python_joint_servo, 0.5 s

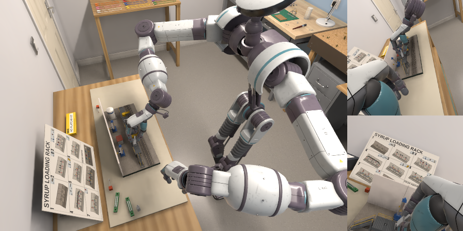R joints 95 32 -106 118 19 -72 111, 656 55 995, 26 22 -94, 97 -3 26, 0, tips 21 43 153, 24 74 155, 9 54 84. L joints 39 79 -26 112 105 -66 -43, 541 400 1082, 0 0 -100, -42 91 0, 51, tips 22 -22 153, 30 -93 155, 6 -94 155. Torso joints 543. Base. Camera 686 809 1958, -21 -64 -74, -95 31 -1
right.servo_j([1.657, 0.557, -1.853, 2.056, 0.325, -1.250, 1.932])
right.gripper.move(0.000)
right.move_thumb(0.021, 0.043, 0.153)
right.move_index(0.024, 0.074, 0.155)
right.move_middle(0.009, 0.054, 0.084)
left.servo_j([0.674, 1.379, -0.446, 1.955, 1.840, -1.152, -0.752])
left.gripper.move(0.051)
left.move_thumb(0.022, -0.022, 0.153)
left.move_index(0.030, -0.093, 0.155)
left.move_middle(0.006, -0.094, 0.155)
torso.move(0.543)
base.move(0.000, 0.000, 0.000)

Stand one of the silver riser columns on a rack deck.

right.servo_j([1.647, 0.560, -1.855, 2.053, 0.312, -1.247, 1.933])
right.move_thumb(0.021, 0.047, 0.152)
right.move_index(0.025, 0.070, 0.154)
right.move_middle(0.009, 0.055, 0.084)
